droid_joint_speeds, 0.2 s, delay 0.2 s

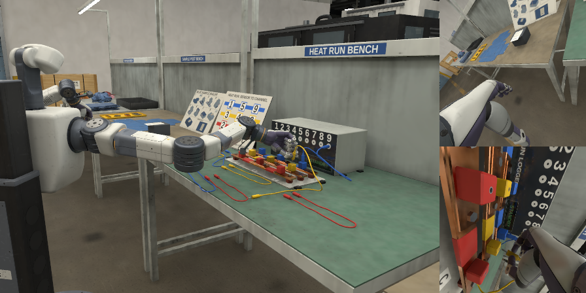R joints 115 105 -106 81 20 -65 -1, 284 -902 910, -50 -73 -47, 82 -57 1, 1, tips 18 35 106, 18 57 108, 6 44 67, -10 42 59, -21 40 54. L joints 89 36 -66 105 61 -96 60, 582 128 944, 0 0 -100, -100 0 0, 96, tips 15 12 123, 21 -106 124, 4 -106 125, -13 -107 122, -28 -104 102. Torso joints 511. Base. Camera -1006 -824 1252, 96 16 -23, 16 -99 0

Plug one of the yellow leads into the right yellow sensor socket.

[-0.02, 0.00, -0.05, 0.00, -0.01, 0.02, 0.07, 1.00, 0.000, 0.000, 0.000, 0.000, 0.000, 0.000, 0.000, 0.000, 0.000, 0.000, 0.000, 0.000, 0.000, 0.000, 0.000, 0.00, -0.01, 0.00, 0.00, 0.00, 0.00, 0.00, 0.00, 0.000, 0.000, 0.000, 0.000, 0.000, 0.000, 0.000, 0.000, 0.000, 0.000, 0.000, 0.000, 0.000, 0.000, 0.000, 0.000, 0.000, 0.000, 0.00]
